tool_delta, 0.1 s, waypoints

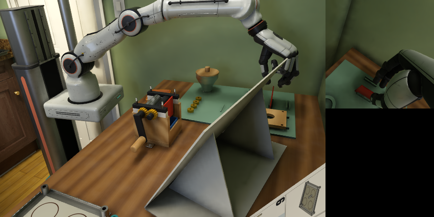R 396 353 865, -1 100 0, 91 1 -41, 23, tips 21 44 177, 34 89 178, 9 89 178, -14 57 93, -30 56 85. Base. Camera 463, -3 46 89, 100 6 0

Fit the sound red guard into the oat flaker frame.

R499502530500500500499t500500500i500500500m500500500r500500500l500500500 B500500500
